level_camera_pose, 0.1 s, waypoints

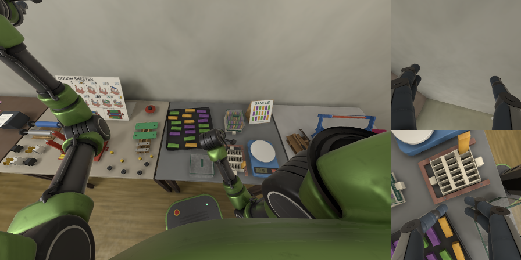R 145 670 309, 27 96 -4, -31 5 -95, 31, tips 0 -24 146, 12 24 147, -12 23 147. L -499 54 508, -39 -28 88, -22 95 21, 126, tips 0 75 145, 12 -74 147, -12 -74 147. Base. Head -14 57. Camera 781, 0 84 54, 100 0 0
R536667327527596496469505405031t500500500i500500500m500500500 L375514377461472588478595521126t500500500i500500500m500500500 B500500500 E500500

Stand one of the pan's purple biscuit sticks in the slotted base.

R500669350475597498471490405031 L375513377461472588478595520126 E501500
